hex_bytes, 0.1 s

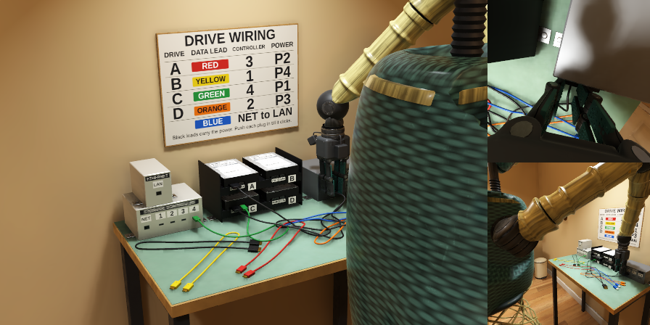R 233 568 1542, 1 100 -3, 90 0 44, 23. Base. Camera 619, -1 30 95, 100 3 0

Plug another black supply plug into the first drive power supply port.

800800800800800800E14800800800
